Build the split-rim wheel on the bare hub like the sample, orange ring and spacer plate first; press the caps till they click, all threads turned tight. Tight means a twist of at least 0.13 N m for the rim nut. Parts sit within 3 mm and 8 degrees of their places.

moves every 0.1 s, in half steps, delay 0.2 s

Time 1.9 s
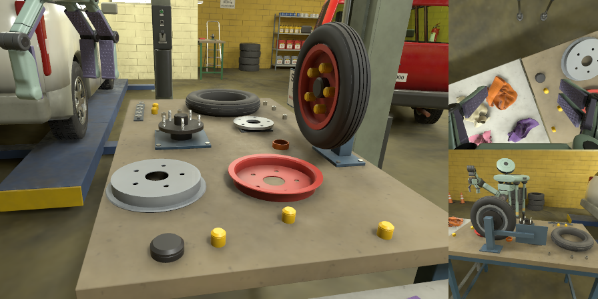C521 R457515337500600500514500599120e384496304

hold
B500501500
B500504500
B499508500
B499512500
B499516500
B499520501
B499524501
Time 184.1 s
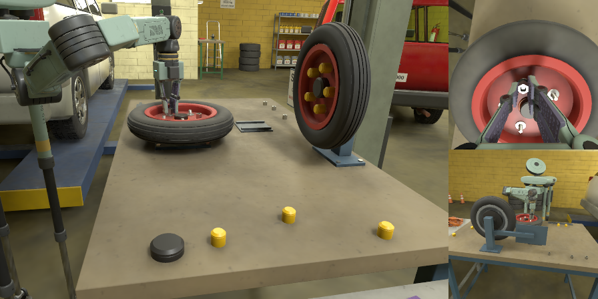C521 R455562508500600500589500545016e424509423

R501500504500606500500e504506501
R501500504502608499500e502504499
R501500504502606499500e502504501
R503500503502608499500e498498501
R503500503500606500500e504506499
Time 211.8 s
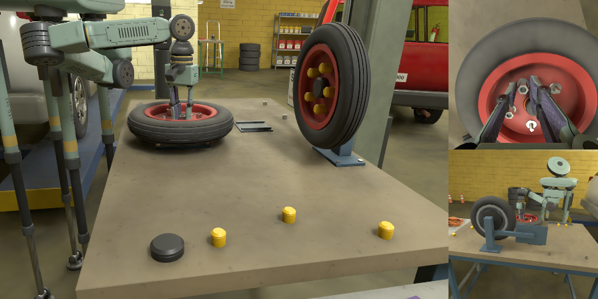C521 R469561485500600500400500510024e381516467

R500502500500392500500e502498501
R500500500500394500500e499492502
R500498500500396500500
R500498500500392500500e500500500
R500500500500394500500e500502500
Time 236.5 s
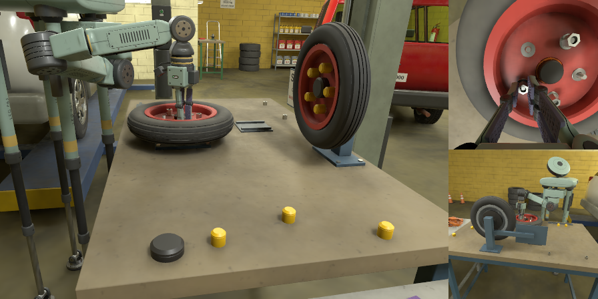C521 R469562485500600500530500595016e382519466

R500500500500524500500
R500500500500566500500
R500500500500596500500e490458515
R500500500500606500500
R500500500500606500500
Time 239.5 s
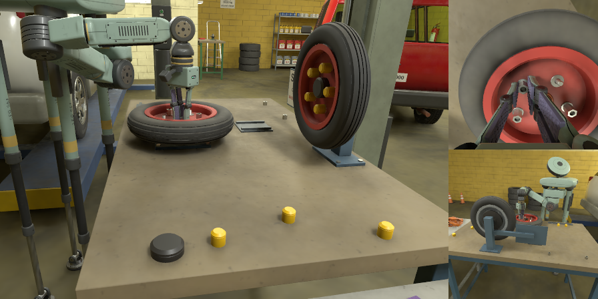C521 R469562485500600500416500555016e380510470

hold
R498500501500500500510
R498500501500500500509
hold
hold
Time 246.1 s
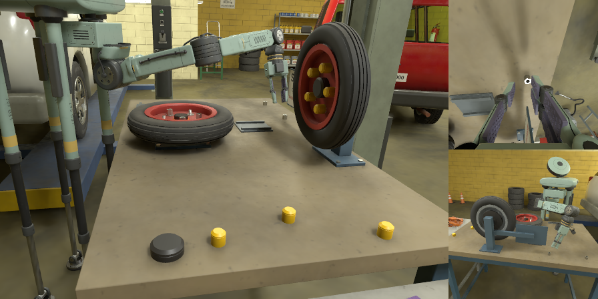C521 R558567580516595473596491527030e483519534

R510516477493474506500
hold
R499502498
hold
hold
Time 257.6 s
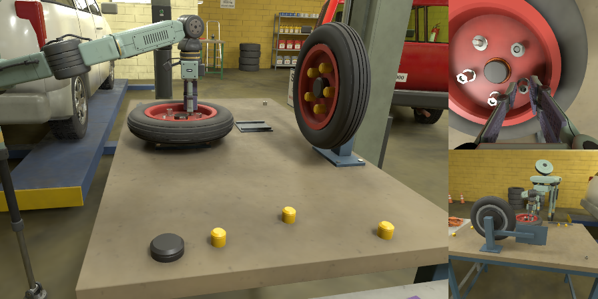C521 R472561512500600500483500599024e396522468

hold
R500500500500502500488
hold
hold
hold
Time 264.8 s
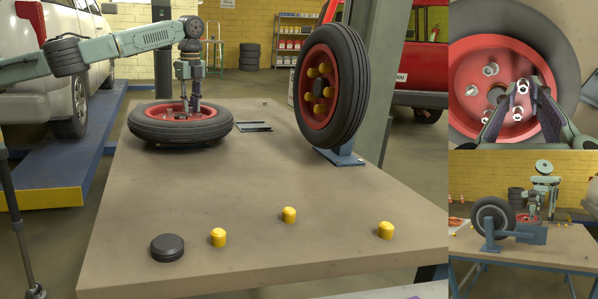C521 R472561512500600500570500572024e396520468

R500500500498402501500
R500500500498438501500
R500500500500478500500
R500500500
hold
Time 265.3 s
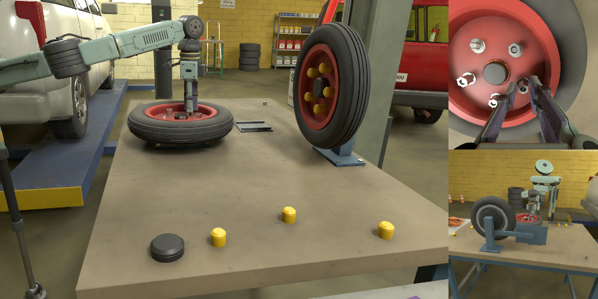C521 R472561512501600500500500600025e396521468

R500502500500502500488
hold
R500500500
hold
R500498500500500500493
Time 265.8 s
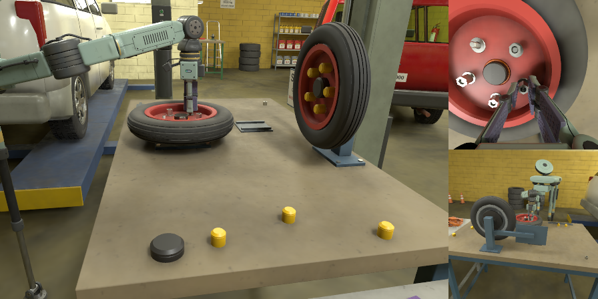C521 R472561512500600500500500600017e396521467

hold
R500498500500506500500
R500498500500544500500
R500498500500584500500
R500500500500602500500e501504502
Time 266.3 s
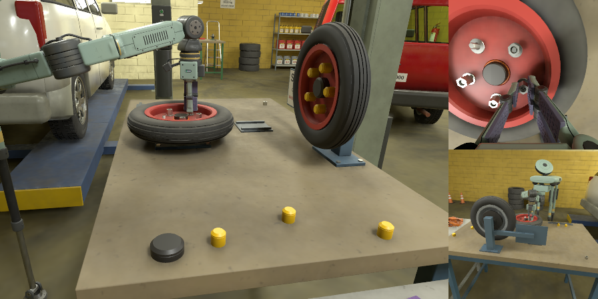C521 R472561512500600500506500600016e396521468

R500500500500604500500
R500500500500606500500
R500500500500606500500
R500500500502606499500
R500500500500608500500
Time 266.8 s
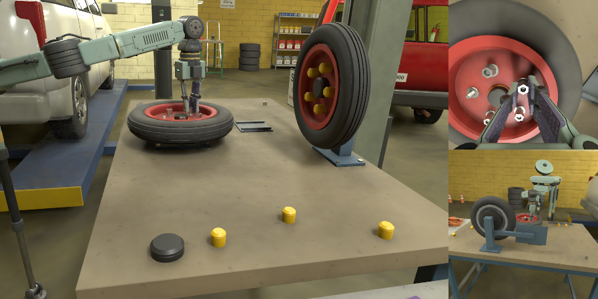C521 R472561512500600500585500552016e396521468

R500500500500608500500
R502500501499606498500
R502500501500606500500
R502500501499608498500
R502500499499606498500
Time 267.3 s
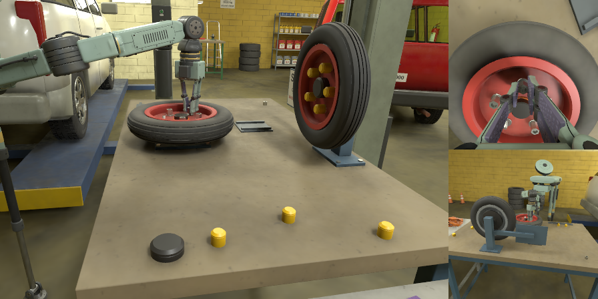C521 R472561512500600500590500455016e395520468

R502500499501608498500
R502500499499606498500
R502500501500608500500
R502500499500606500500
R502500499499608498500
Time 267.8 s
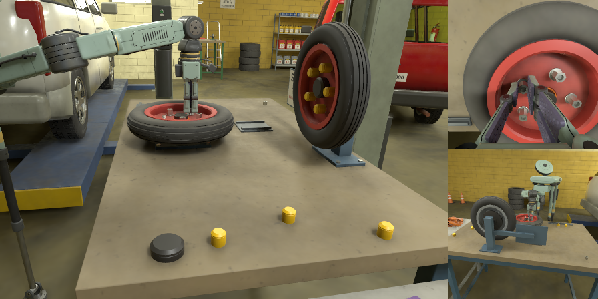C521 R472561512500600500511500401016e395518468

R502500499499608498500
R502500499499606498500
R502500499499608498500
R502500499500608500500
R502500499500606500500e501498502
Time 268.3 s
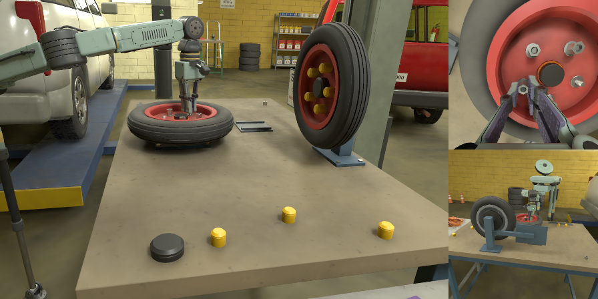C521 R472561512500600500421500438016e394516468

R502500499499606498500
R502500499499608498500
R502500499500598500500
R502498499500560500500
R502498499499522498500
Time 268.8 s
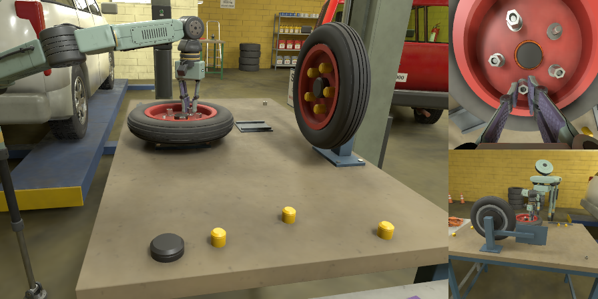C521 R472561512500600500409500541016e394514469

hold
hold
R502498499500498500510
R502498499500498500508
hold
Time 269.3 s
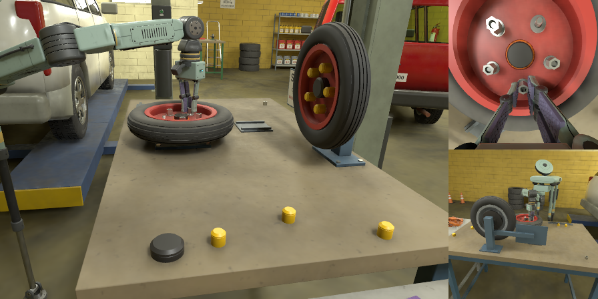C521 R472561512500600500413500550016e394514469

R500500500
R500500500499492498500
R500500500500456500500
R498500501500416500500
R500502500500396500500
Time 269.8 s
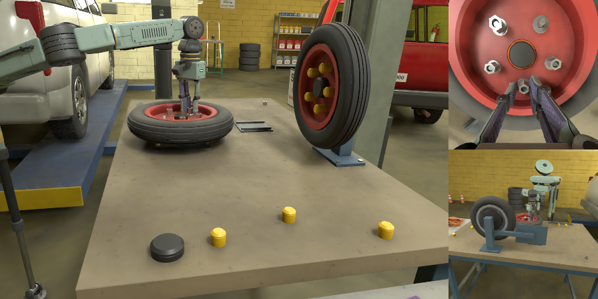C521 R472561512501600500410501544024e394514469

R499502498500392500500
R500500500500392500500
R500500500500392500500
R500500500500394500500
R500500500500392500500
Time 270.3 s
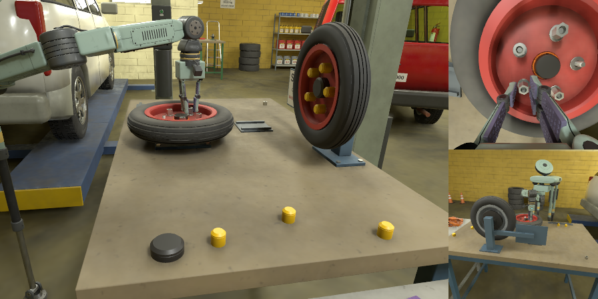C521 R472561512500600500413500451024e394516468

R500500500498392501500
R500500500498392501500
R501500502500392500500
R500500500500394500500
R500500500500392500500
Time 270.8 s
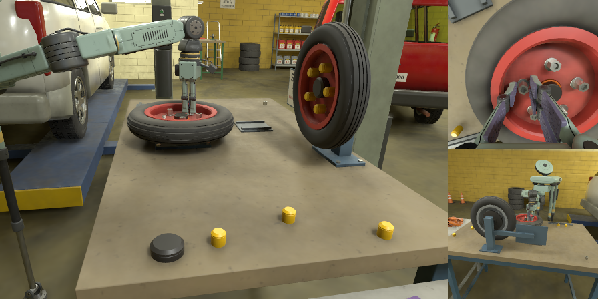C521 R472561512500600500505500400024e395518468

R500500500500396500500
R500500500500396500500
R500500500500394500500
R500500500500394500500
R500500500500394500500
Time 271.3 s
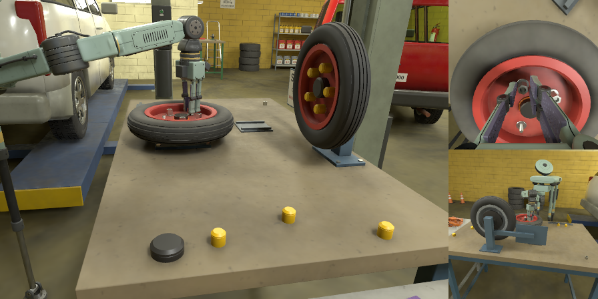C521 R472561512500600500582500443024e395519468

R500500500500394500500
R500500500498394501500
R500500500498392501500
R500500500500394500500
R500500500500392500500
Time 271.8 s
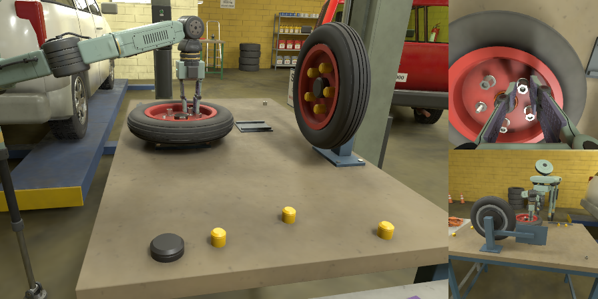C521 R472561512500600500592500538024e395520468

R500500500500394500500
R500500500500394500500
R500500500500402500500
R500500500500440500500
R500500500498476501500
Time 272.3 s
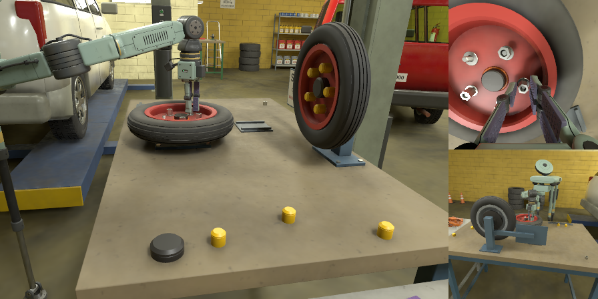C521 R472561512500600500509500600024e396522468

hold
hold
R500500500500502500488
hold
hold
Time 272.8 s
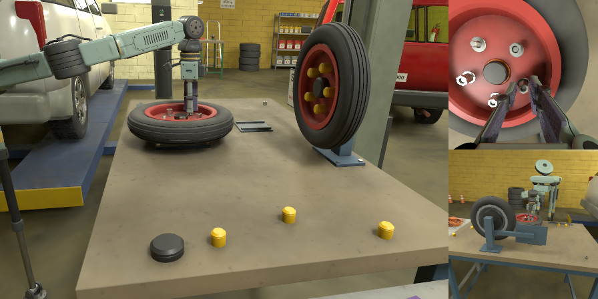C521 R472561512500600499499501600024e396522468

hold
hold
hold
R500500500500508500493
R500500500502544499504
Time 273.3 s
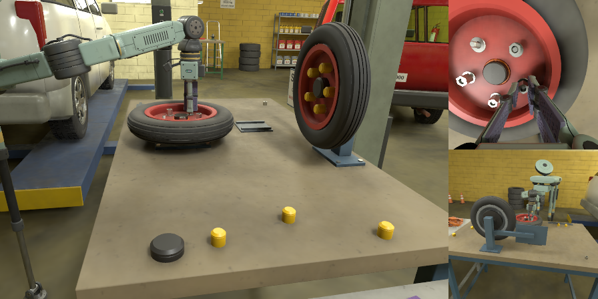C521 R472561512500600500499500600017e396522468

R500500500502584499500
R500500500500604500500
R500502500500606500500
R500502500500608500500
R500502500500608500500e499506498
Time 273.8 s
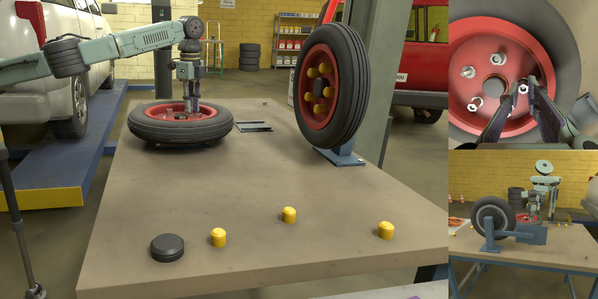C521 R472561512500600500558500582016e396521468

R501502502500606500500
R501502502500606500500
R501502502499606498500
R502502501499606498500
R502502501502608499500
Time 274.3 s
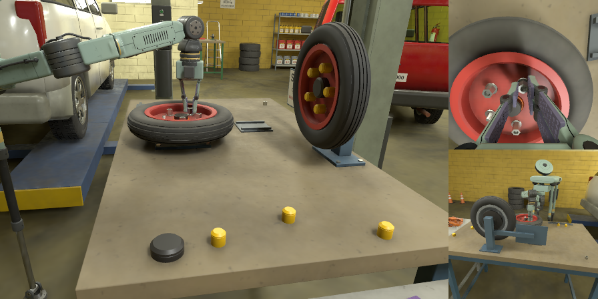C521 R472561512500600500600500495016e396521468

R502502501501608498500
R502502501499606498500
R502502501500608500500
R502502501500606500500
R502502501499606498500
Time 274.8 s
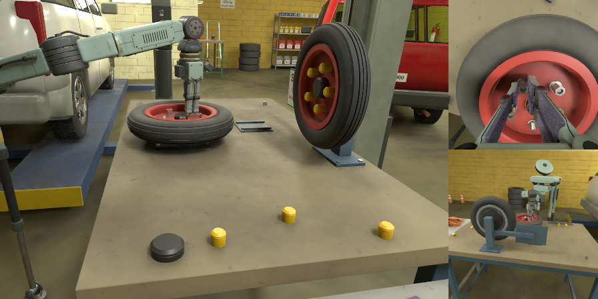C521 R472561512500600500548500413016e395519468

R502502501499608498500
R502502499500608500500
R504502499500606500500
R502502499499606498500
R502502499499606498500
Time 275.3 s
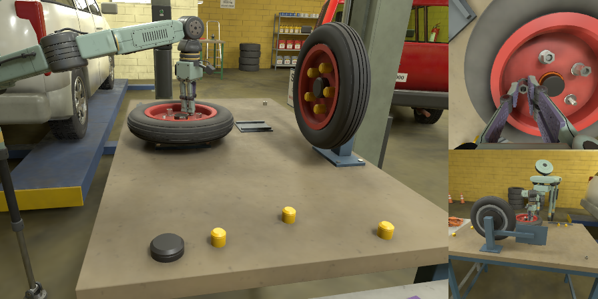C521 R472561512500600500452500412016e395518468

R502502499500606500500
R502502499500608500500
R502502499500606500500
R501502498500606500500
R501502498500600500500
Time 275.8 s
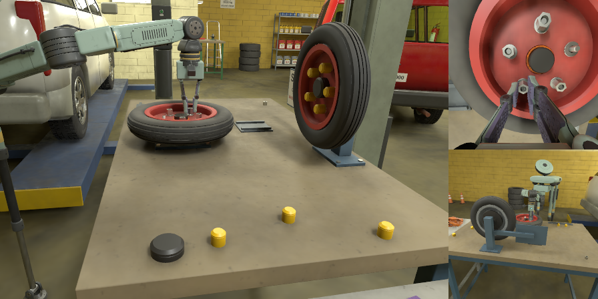C521 R472561512500600500400500494016e394515468

R501502498500564500500
R501500498500524500500
hold
hold
R499500498500498500510
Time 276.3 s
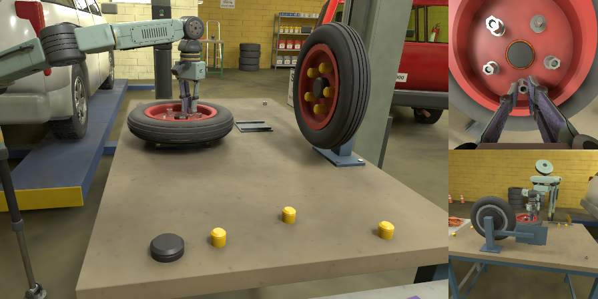C521 R472561512500600500413500550016e394514469

R499500498500498500509
hold
R501500502
R501500502500492500500
R500500500500456500500
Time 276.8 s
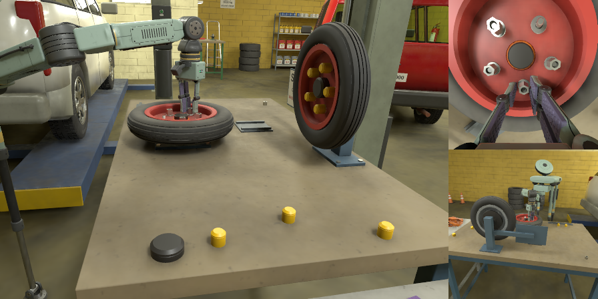C521 R472561512500600500413500549025e394513468

R500500500500416500500
R500500500500398500500
R500500500500392500500
R500500500500394500500
R500500500500392500500
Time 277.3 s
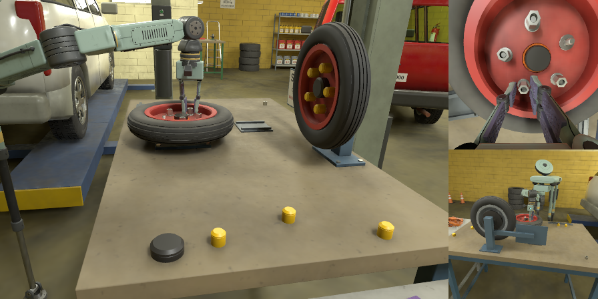C521 R472561512500600500401500490025e394515468

R500500500500392500500
R500500500500392500500
R500502500500392500500
R500502500500394500500
R500500500500394500500
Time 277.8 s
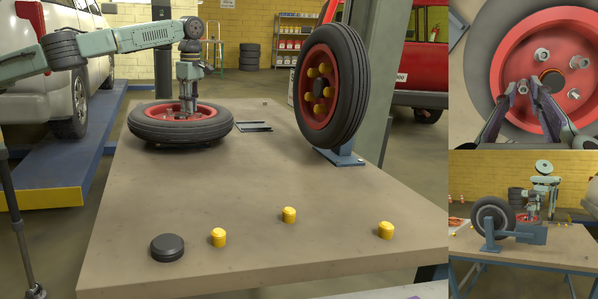C521 R472562512500600500466500406025e395517468

R500498500500394500500
R500500500500394500500
R500500500500394500500
R500500500500394500500
R500500500500394500500
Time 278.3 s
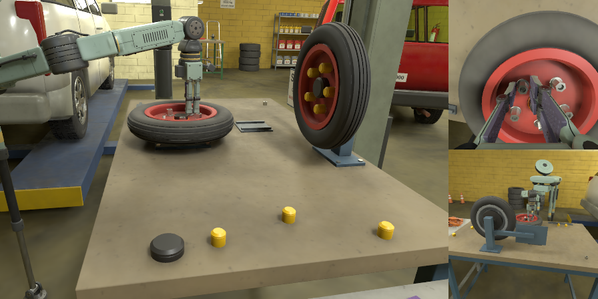C521 R472562512500600500553500415025e395519468

R500502500500392500500
R500500500500394500500
R500500500500394500500
R501500502500392500500
R501500502500394500500
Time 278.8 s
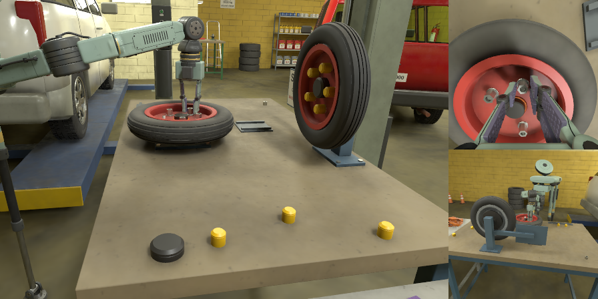C521 R472561512500600500600500499025e395520468

R500500500500396500500
R499500498500394500500
R499500498500394500500
R500500500500392500500
R501500502500402500500
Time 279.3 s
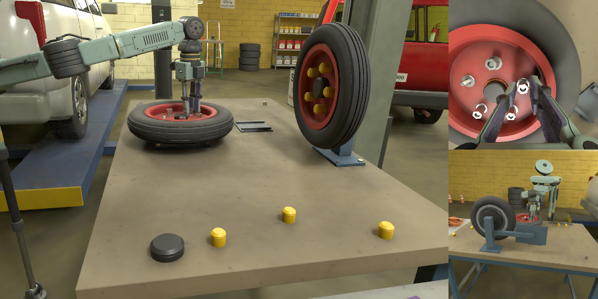C521 R472561512500600500545500589025e396521468

R501500502499438498500
R500500500
hold
hold
R500500500498500501487
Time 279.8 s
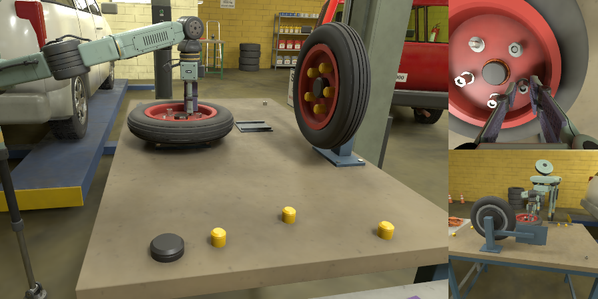C521 R472561512501600500499500600025e396522467

hold
hold
hold
hold
hold
R500500500500508500493
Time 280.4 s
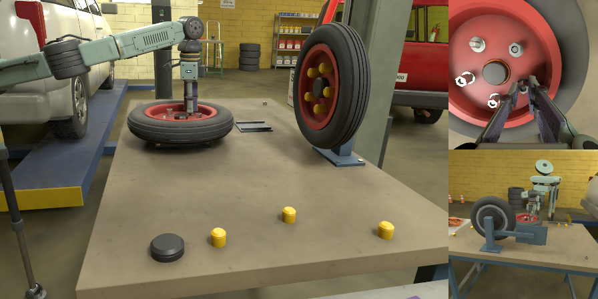C521 R472561512501600499499501600017e396522468

R500500500502546499504
R500500500502584499500
R500500500500604500500
R500500500500606500500e500504500
R500500500502604499500
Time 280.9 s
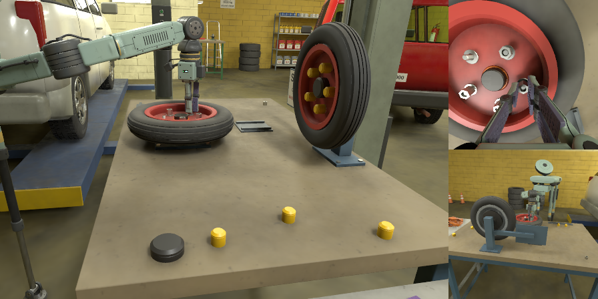C521 R472561512500600500531500595016e396521468

R500500500502608499500
R501500502500608500500
R501500502500608500500
R501500502500606500500
R502500501499606498500
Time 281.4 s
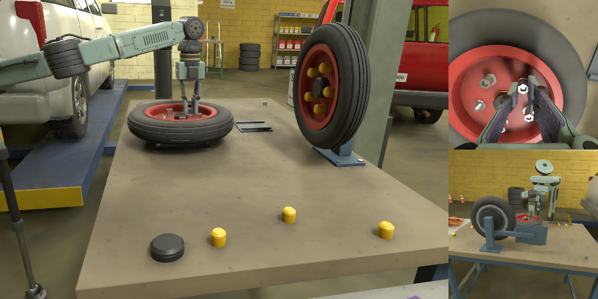C521 R472562512500600500597500524016e396521468

R502500501499604498500
R502500501501608498500
R502500501501608498500
R502500501499608498500
R502500501499608498500
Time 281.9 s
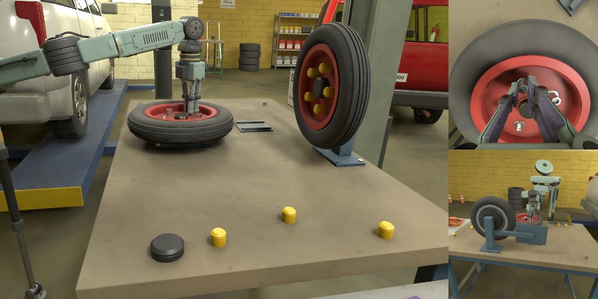C521 R472562512500600500573500432016e395520468

R502500501499606498500
R502500499499608498500
R502500499500606500500
R504500499500606500500
R502500499499606498500
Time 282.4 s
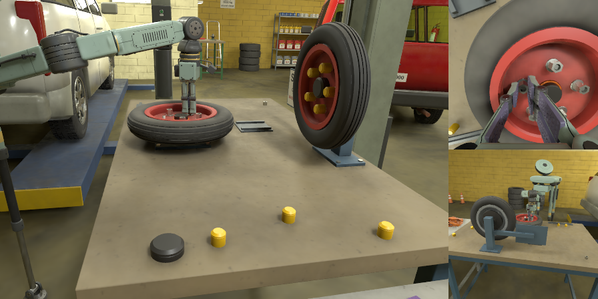C521 R472562512500600500471500404016e395518468

R502500499499608498500
R502500499500608500500
R502500499500606500500
R502500499500608500500
R501500498499608498500
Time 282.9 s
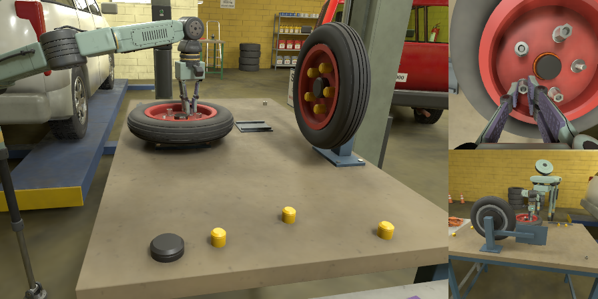C521 R472562512500600500407500463016e394516468

R501500498499600498500e497498497
R501500498500562500500
hold
hold
hold
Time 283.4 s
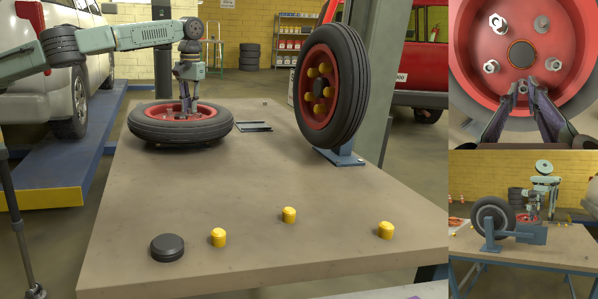C521 R472562512500600500412500547016e394515468

R499500498500500500510
R499500498500500500509
hold
R500500500
hold
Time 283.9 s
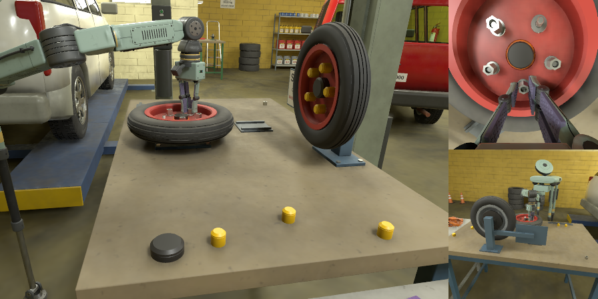C521 R472562512500600500413500549024e394515468

hold
R500500500500476500500
R500500500500432500500
R500500500500402500500
R500500500500392500500
R500500500500392500500
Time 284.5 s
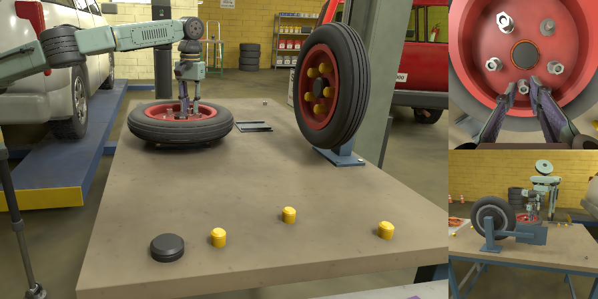C521 R472562512500600500404500528025e394515468

R500500500500396500500
R500500500500394500500
R500500500500392500500
R500502500500394500500
R501500502500394500500
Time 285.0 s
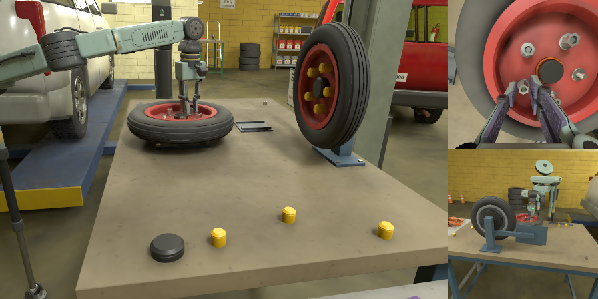C521 R472562512500600500432500427025e395518468

R500500500500392500500
R500500500499392498500
R500500500500394500500
R500500500500394500500
R500500500500392500500
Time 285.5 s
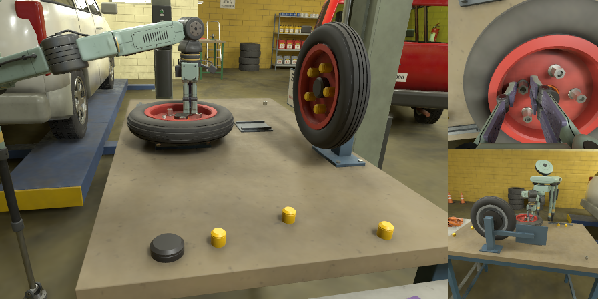C521 R472562512500600500516500401025e395519467

R500500500498394501500
R500500500498394501500
R501500502500394500500
R500500500500394500500
R500500500500394500500
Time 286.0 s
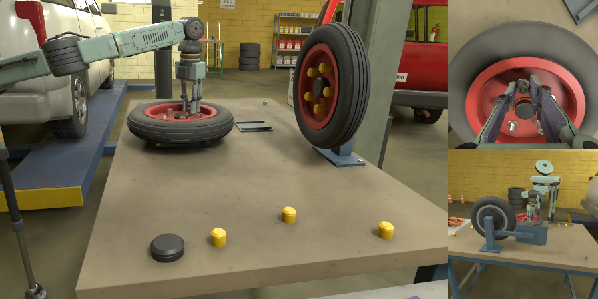C521 R472562512500600499592500461025e395520468

R500500500500392500500
R500500500500394500500
R500500500500394500500
R500500500500394500500
R500500500498392501500
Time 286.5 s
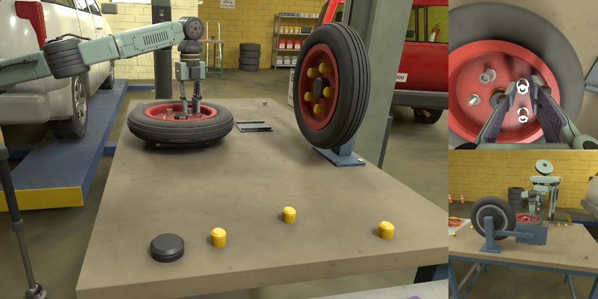C521 R472562512501600500582500557025e396521467

R500500500498396501500
R500500500500418500500
R500500500500460500500
hold
hold
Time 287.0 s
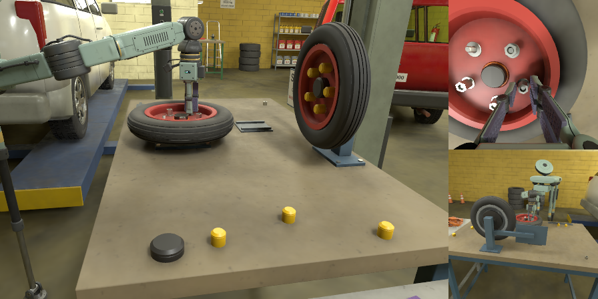C521 R472562512500600500503500600025e396522468

hold
R500500500500502500475
hold
R500500500500500500500
hold
